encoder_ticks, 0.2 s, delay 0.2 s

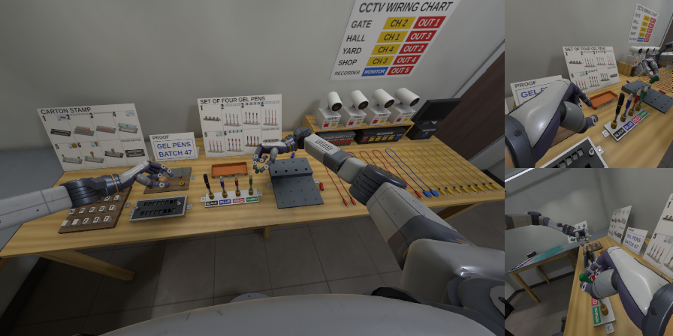R joints 59 26 -64 49 142 -87 -39, 542 -82 183, -72 54 -43, 46 84 28, 4, tips 15 32 124, 16 59 126, 7 44 71, -9 40 63, -21 39 57. L joints 93 71 -127 100 21 23 99, 533 249 175, 3 -73 -68, -92 24 -30, 10, tips 15 -29 124, 15 -64 125, 7 -44 74, -10 -40 66, -21 -39 60. Torso joints 728. Base. Head -7 49. Camera 128 -9 657, 66 -8 -75, -12 -99 0
2714,2349,1317,2609,3668,1058,1600,4,15,32,124,16,59,126,7,44,71,-9,40,63,-21,39,57,3107,2856,608,3181,2290,2308,3176,10,15,-29,124,15,-64,125,7,-44,74,-10,-40,66,-21,-39,60,728,0,0,2048,1970,2602

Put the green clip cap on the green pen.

2715,2325,1327,2603,3637,1081,1801,0,15,35,124,16,56,125,7,44,71,-9,40,63,-21,39,58,3111,2857,605,3182,2288,2308,3179,10,15,-29,124,15,-64,125,6,-44,73,-10,-40,66,-21,-39,60,727,0,0,2048,1971,2602
